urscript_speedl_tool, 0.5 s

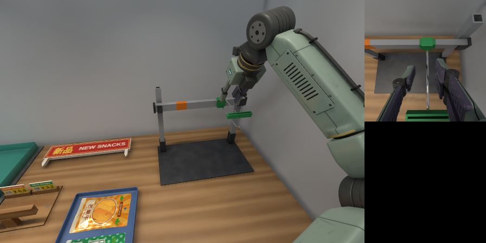R 161 240 522, -8 86 51, 99 0 16, 36. Base. Head 9 33. Camera 1348, 0 55 84, 100 0 0

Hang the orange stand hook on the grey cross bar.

speedl(in_tool([-0.059, -0.202, -0.060, 0.02, -0.11, 0.01]), a=5)
rq_move(159)
set_base([0.000, 0.000, 0.000])
set_head([0.00, 0.00])
